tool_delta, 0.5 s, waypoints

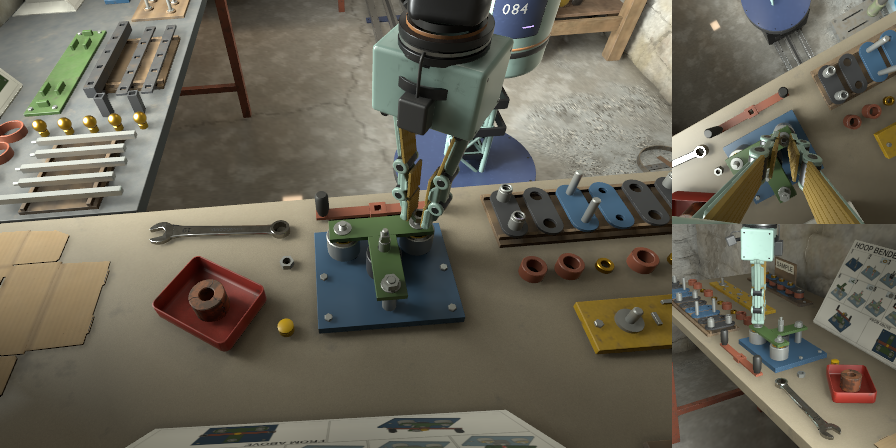R 96 461 425, 0 100 0, 84 0 -55, 18. Camera 562, -4 76 65, 100 5 0

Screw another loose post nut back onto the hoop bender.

R500500502500500559483
